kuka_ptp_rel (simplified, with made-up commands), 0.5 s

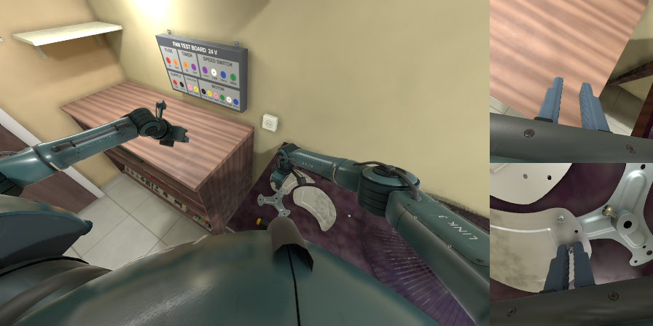R joints 66 2 -103 40 -96 63 159, 542 -52 770, 0 1 -100, -90 44 0, 8. L joints 46 65 -56 102 49 -55 -140, 554 360 963, 61 -1 -79, 0 -100 0, 23. Torso joints 471. Base. Head 11 49. Camera 106 16 1396, 65 13 -75, 20 -98 0

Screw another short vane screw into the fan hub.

R: PTP_REL {A1 0.57, A2 0.20, A3 0.15, A4 0.60, A5 0.22, A6 0.82, A7 0.53}
R: GRIP(6.1)
L: PTP_REL {A1 -0.04, A2 0.12, A3 0.02, A4 0.16, A5 -0.03, A6 0.02, A7 0.09}
